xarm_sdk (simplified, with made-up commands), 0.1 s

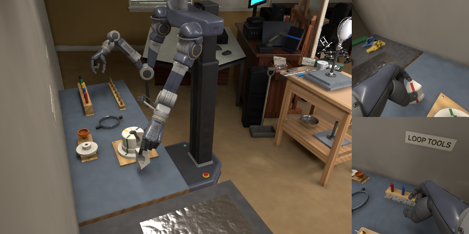R 499 -158 188, 8 48 -88, 100 -5 6, 15, tips 15 26 124, 15 68 125, 6 43 74, -10 40 66, -22 39 59. L 456 564 121, 39 -15 -91, -45 -89 -4, 17, tips 15 -25 124, 15 -68 125, 6 -45 63, -10 -42 56, -22 -42 51. Base. Camera 683 1518 885, -32 -79 -53, -93 38 -1
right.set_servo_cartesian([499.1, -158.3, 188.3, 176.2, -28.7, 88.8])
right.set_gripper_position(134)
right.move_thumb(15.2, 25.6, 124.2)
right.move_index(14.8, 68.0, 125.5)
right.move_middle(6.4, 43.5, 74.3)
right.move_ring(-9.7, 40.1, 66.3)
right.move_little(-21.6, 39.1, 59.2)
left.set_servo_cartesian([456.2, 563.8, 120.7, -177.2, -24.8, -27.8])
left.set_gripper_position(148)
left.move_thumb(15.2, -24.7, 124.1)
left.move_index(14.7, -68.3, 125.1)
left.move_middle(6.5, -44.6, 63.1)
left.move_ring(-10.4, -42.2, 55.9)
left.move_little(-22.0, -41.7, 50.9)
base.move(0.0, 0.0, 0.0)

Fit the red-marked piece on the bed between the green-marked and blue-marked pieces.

right.set_servo_cartesian([499.1, -158.6, 188.2, 176.2, -28.7, 88.8])
right.set_gripper_position(140)
right.move_thumb(14.5, 24.8, 124.2)
right.move_index(14.6, 68.2, 125.5)
right.move_middle(6.4, 43.4, 74.5)
right.move_ring(-10.3, 40.3, 65.7)
right.move_little(-20.7, 39.1, 59.4)
left.set_servo_cartesian([447.9, 557.0, 123.7, -177.3, -24.8, -37.3])
left.set_gripper_position(12)
left.move_thumb(16.5, -39.4, 120.7)
left.move_index(16.9, -53.6, 121.2)
left.move_middle(6.5, -44.4, 63.2)
left.move_ring(-10.6, -42.5, 55.6)
left.move_little(-21.4, -41.0, 50.9)
